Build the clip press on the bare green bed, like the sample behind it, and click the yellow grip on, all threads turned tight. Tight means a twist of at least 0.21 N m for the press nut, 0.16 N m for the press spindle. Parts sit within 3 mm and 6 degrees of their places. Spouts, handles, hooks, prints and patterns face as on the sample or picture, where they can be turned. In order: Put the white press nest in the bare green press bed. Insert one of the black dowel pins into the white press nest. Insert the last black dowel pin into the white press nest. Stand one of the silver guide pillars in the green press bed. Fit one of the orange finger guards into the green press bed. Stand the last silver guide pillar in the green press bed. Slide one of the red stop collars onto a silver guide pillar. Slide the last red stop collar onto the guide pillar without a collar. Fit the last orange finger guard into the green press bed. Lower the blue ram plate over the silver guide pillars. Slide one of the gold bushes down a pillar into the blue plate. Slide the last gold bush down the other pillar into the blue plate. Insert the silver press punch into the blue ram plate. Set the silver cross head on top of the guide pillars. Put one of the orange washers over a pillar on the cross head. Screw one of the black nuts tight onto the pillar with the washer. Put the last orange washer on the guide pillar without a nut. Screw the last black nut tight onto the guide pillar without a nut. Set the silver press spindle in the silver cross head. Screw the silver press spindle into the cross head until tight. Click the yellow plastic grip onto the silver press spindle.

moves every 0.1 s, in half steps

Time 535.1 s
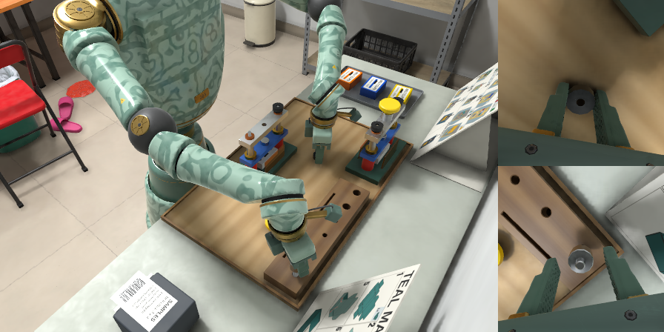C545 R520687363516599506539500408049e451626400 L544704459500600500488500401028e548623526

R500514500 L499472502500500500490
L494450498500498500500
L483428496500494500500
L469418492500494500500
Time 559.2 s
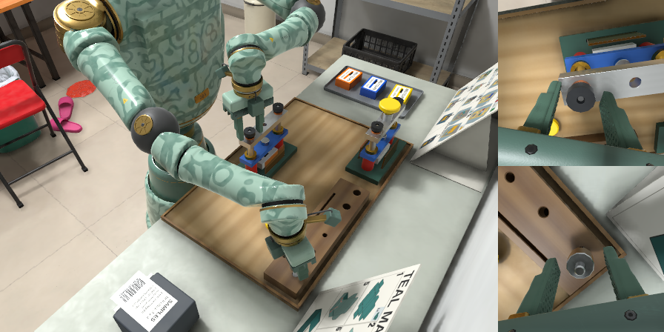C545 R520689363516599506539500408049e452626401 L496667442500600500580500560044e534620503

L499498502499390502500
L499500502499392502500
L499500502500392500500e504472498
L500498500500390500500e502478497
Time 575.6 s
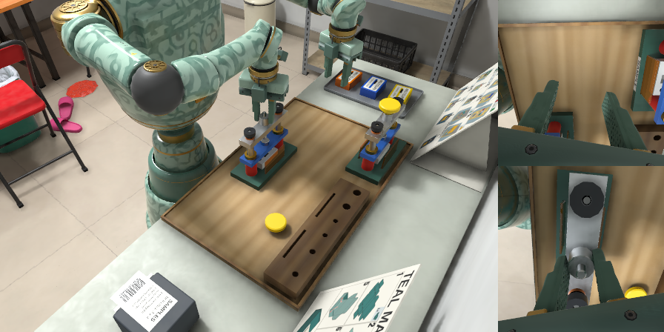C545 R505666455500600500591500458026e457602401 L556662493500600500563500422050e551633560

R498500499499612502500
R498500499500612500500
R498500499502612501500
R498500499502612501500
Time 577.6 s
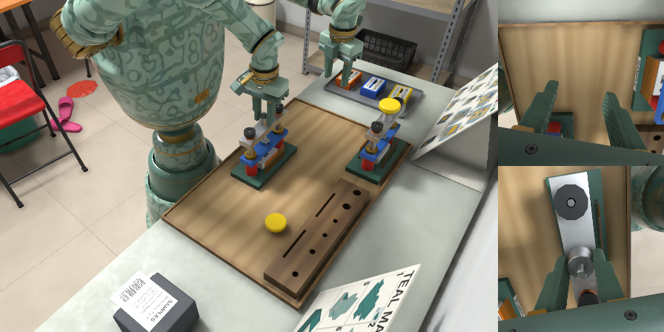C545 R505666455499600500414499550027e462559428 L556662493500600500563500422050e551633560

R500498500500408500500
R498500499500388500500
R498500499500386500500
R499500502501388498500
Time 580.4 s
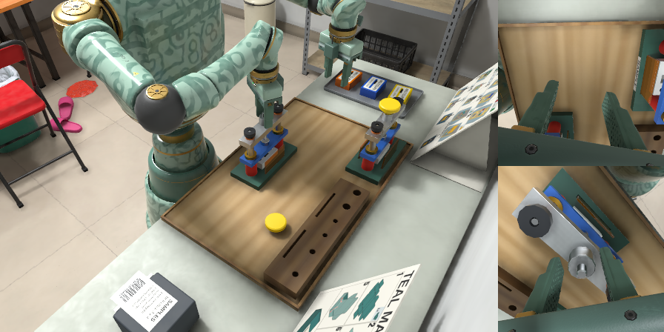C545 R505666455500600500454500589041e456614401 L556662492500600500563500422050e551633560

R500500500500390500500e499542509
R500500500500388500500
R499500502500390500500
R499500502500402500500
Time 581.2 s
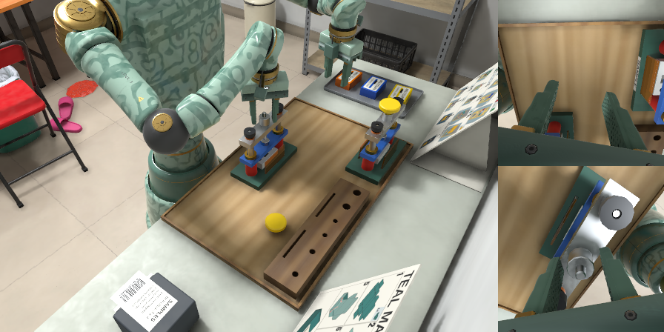C545 R505666454499600500401500487041e455632406 L556662492500600500563500422050e551633560

hold
hold
R500498500500546500460
R499500502500592500460
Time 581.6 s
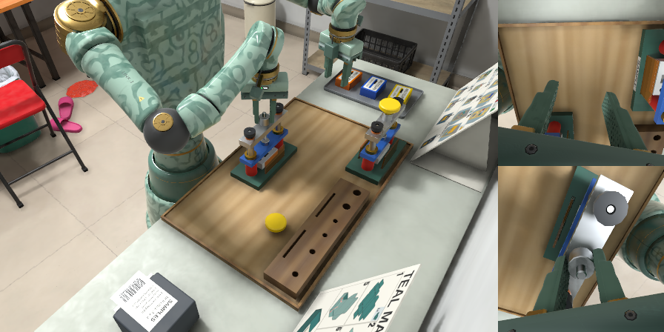C545 R505666455499600500400499509027e455632406 L556662492500600500563500422050e551633560

R499500502498610499473
R500500500500612500500e502466487
R500500500500612500500
R500500500498612499500
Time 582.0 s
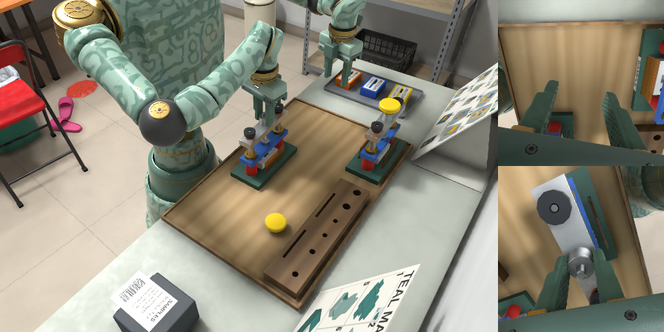C545 R505666455500600500439500579026e456624403 L556662492500600500563500422050e551633560

R500500500500610500500
R500498500499612502500e504466493
R500498500499612502500
R500498500500612500500
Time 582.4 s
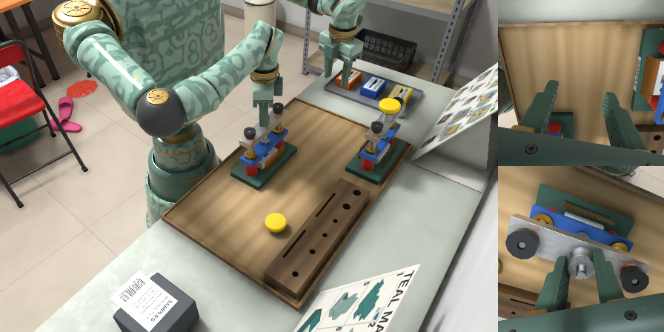C545 R505666455500600501516499599026e456616401 L556662492500600500563500422050e551633560

R500498500498612499500
R500498500497612501500
R500498500499610502500
R500498500500610500500e503468499
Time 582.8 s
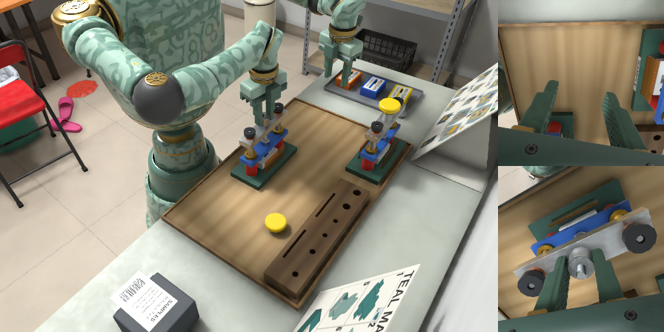C545 R505666455500600501583500556026e457608401 L556662492500600500563500422050e551633560

R500498500499612502500
R498498499499612502500
R498498499499612502500
R498498499499612502500
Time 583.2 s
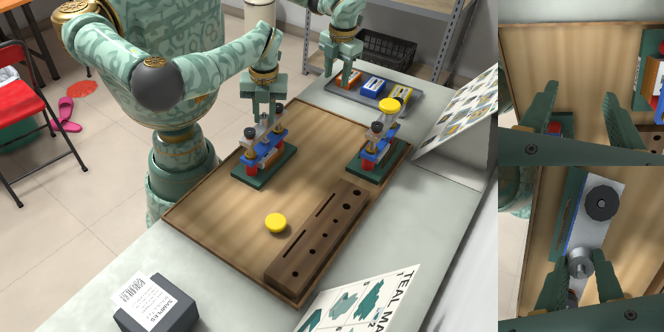C545 R505666455500600500599500488026e458601401 L556662493500600500563500422050e551633560

R498498499499612502500
R498498499499612502500
R498498499499612502500e501466506
R498498499499612502500
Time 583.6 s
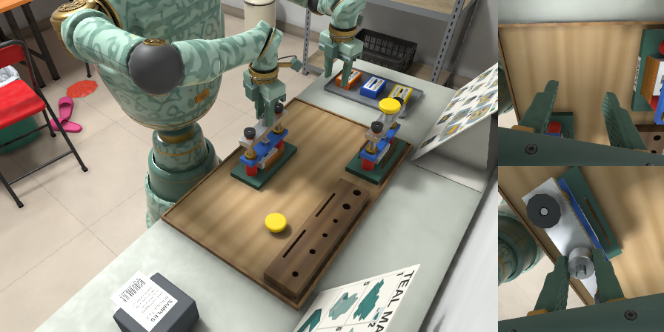C545 R505666455500600500550500413026e458593402 L556662493500600500563500422050e551633560

R498498499499612502500
R498498499500612500500
R498498499500610500500
R497498501500610500500
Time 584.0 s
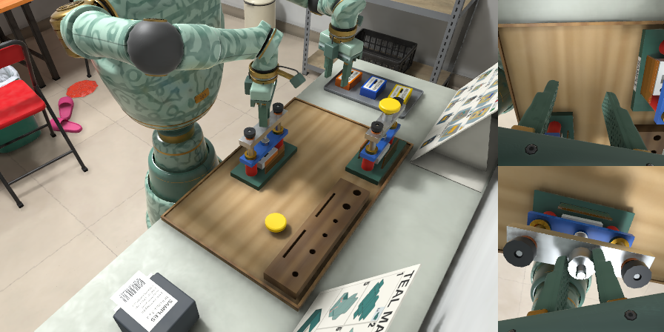C545 R505666455500600500481500402026e459585405 L556662492500600500563500422050e551633560

R497498501500612500500
R497498501500612500500
R497498501500612500500
R497498501500610500500
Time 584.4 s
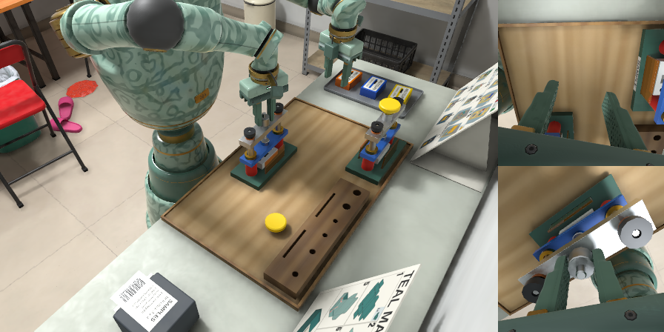C545 R505666455500600500415500447026e460576410 L556662492500600500563500422050e551633560

R497498501500610500500
R497498501500612500500
R497498501501612503500e507448548
R496498502501604503500e513422593
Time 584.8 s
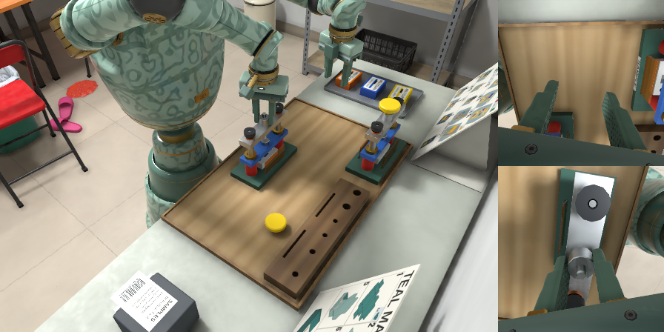C545 R505666455500600501406500535026e461567417 L556662492500600500563500422050e551633560

R500498500499566502500e509436583
R500498500497524501500
hold
R500498500500500500500
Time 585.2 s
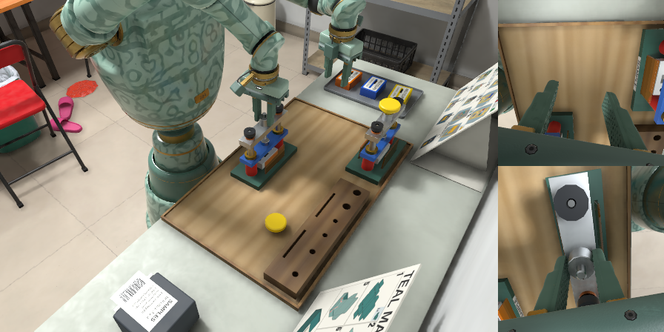C545 R505666455499600500415499553026e463559428 L556662492500600500563500422050e551633560

hold
R500498500500492500516
R500498500500454500500
R498500499500412500500
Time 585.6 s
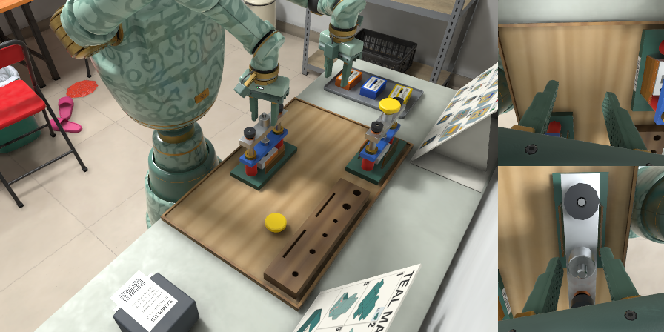C545 R505666455499600500406499533042e462560426 L556662493500600500563500422050e551633560

R498500499500392500500
R499500502500388500500
R499500502501388498500
R499500502500388500500
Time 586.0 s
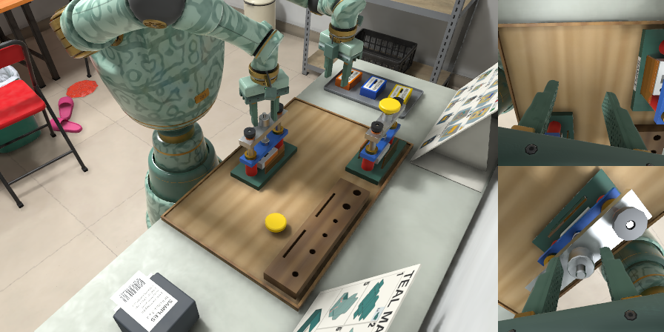C545 R505666455500600500407500462042e461569416 L556662492500600500563500422050e551633560

R498500499500390500500
R500498500500390500500
R499498502500390500500
R499500502500390500500
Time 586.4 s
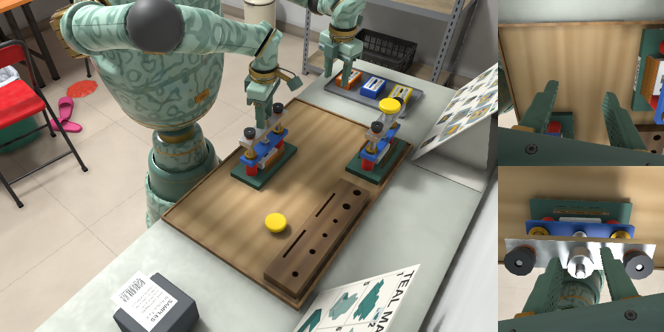C545 R505666455500600500473500404042e460577409 L556662492500600500563500422050e551633560

R499500502500388500500
R499500502500388500500
R500500500500388500500
R497500501500390500500
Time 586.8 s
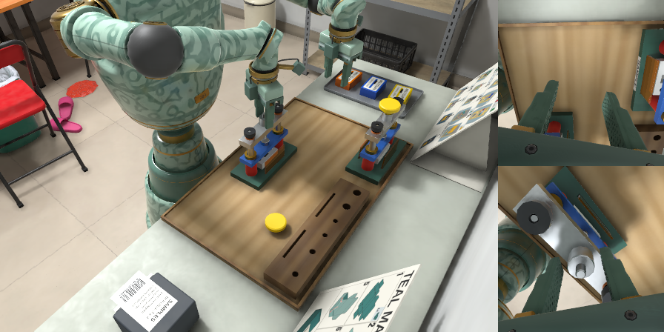C545 R505666455500600500552500415042e459586405 L556662492500600500563500422050e551633560

R497498501500388500500
R499498502500388500500
R500500500500390500500
R500500500500390500500
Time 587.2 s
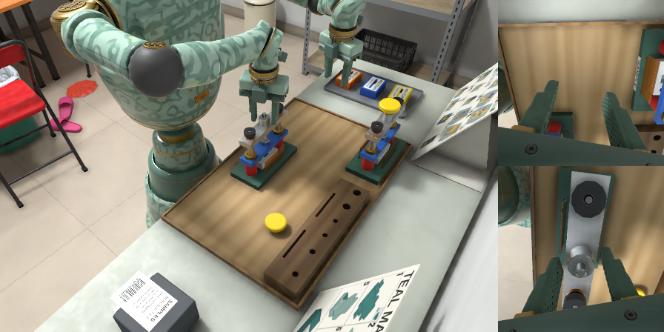C545 R505666455500600500598500479042e458594402 L556662492500600500563500422050e551633560

R500500500500390500500
R499500502500388500500
R499500502500388500500
R499500502500388500500
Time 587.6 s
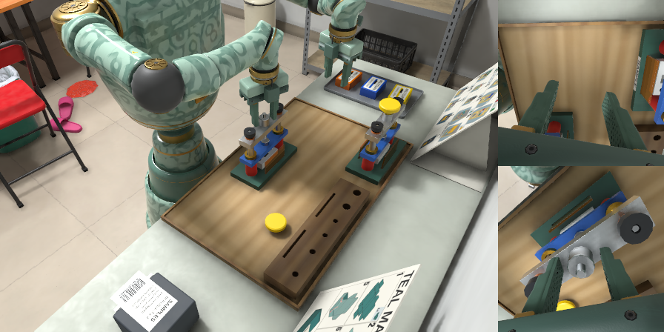C545 R505666455499600500582501558042e458602401 L556662492500600500563500422050e551633560

R500500500501388498500
R498500499501390498500
R498500499500388500500
R500500500500388500500
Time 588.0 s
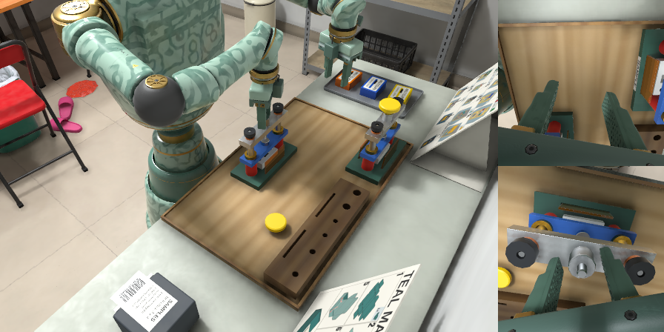C545 R505666455500600500523500597042e457609401 L556662492500600500563500422050e551633560

R499500502500390500500
R499500502500390500500
R499500502500388500500
R500500500501388498500
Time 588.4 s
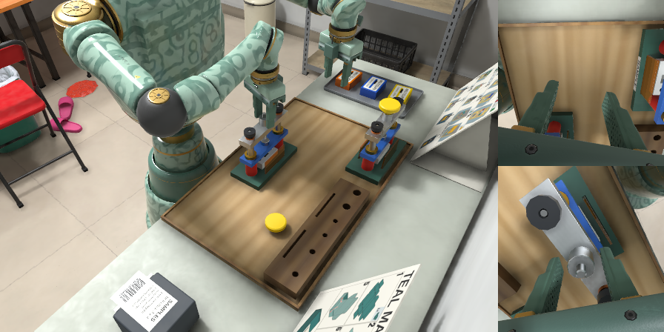C545 R505666455499600500437500577042e457616401 L556662492500600500563500422050e551633560

R500500500501390498500
R498500499500392500500
R497500501500402500500
R499500502500416500500e497542515
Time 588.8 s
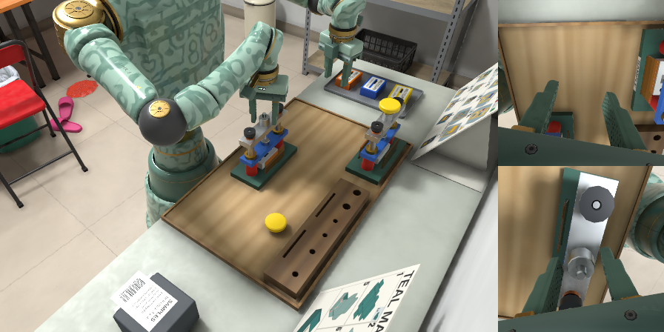C545 R505666455500600500401500513042e456623403 L556662492500600500563500422050e551633560

R499500502500430500500e496572531
R500500500500458500500e497560527
hold
hold
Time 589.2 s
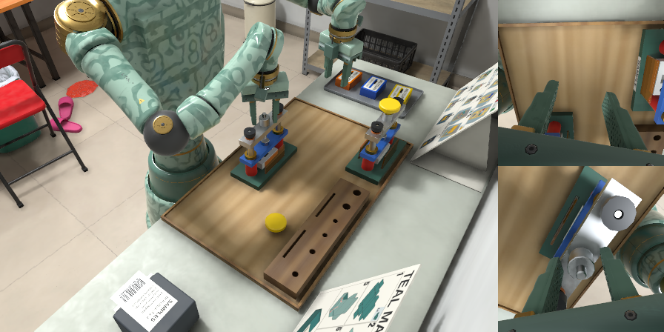C545 R505667455500600501401500488042e455633407 L556662492500600500563500422050e551633560

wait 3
R499500502
hold
hold
R499500502500506500460
R497498501500544500460
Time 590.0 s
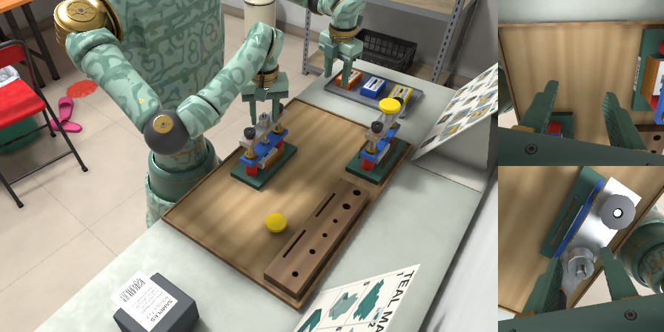C545 R505667455500600500401500489031e455633407 L556662492500600500563500422050e551633560

R498498499500586500469e502474487
R498498499500608500500
R498498499500614500500
R498498499499614502500
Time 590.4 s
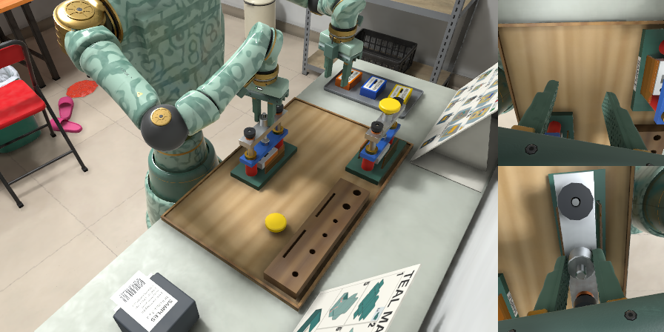C545 R505667455500600501418500557026e455627404 L556662492500600500563500422050e551633560

R497498501499612502500e504462491
R497498501499612502500
R497498501499612502500
R497496501499612502500
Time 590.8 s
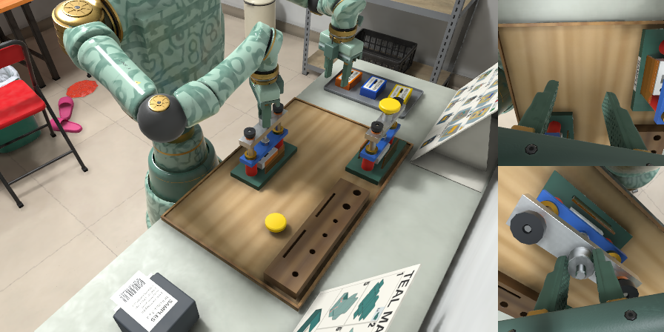C545 R505667455500600500485500599026e456619402 L556662492500600500563500422050e551633560

R497496501500612500500e503466495
R497496501500612500500
R497496501500612500500
R497496501500612500500
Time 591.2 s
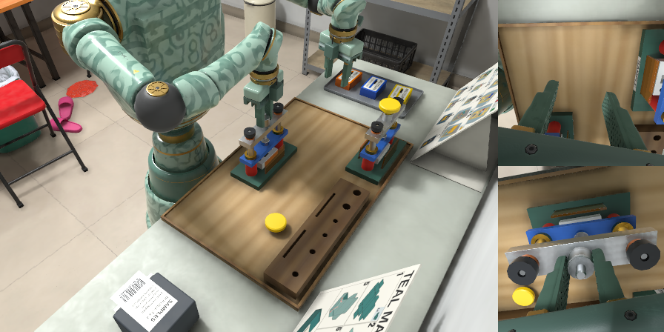C545 R505667455500600500562500578026e457611401 L556662492500600500563500422050e551633560

R497496501500612500500
R497496501500612500500
R497496501500610500500
R497496501500612500500
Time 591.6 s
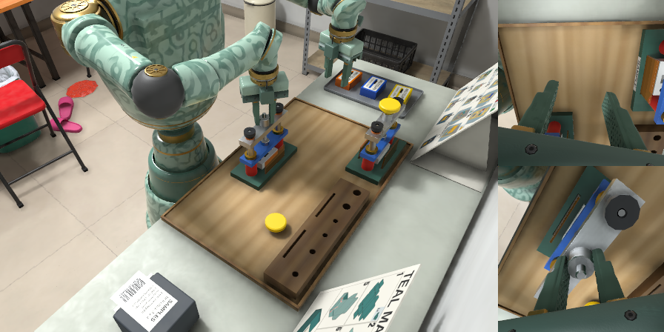C545 R505667455500600500600500508026e457603401 L556662492500600500563500422050e551633560

R499496502500612500500e506468506
R499496502500612500500
R497496501500610500500
R497496501500612500500
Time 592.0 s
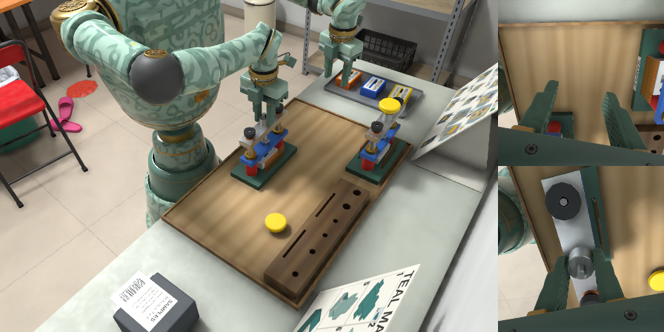C545 R505667455500600500574500433026e458596402 L556662492500600500563500422050e551633560

R497496501500612500500
R497496501502612501500
R497496501502612501500
R497496501500612500500
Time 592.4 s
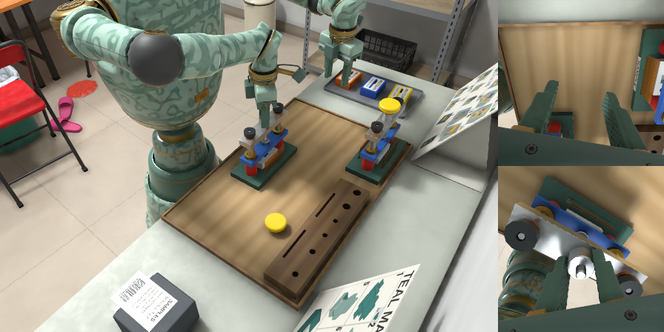C545 R505667455500600500501500400026e459588404 L556662492500600500563500422050e551633560

R497496501499612502500
R497496501502612501500
R498496499500612500500
R498496499500610500500
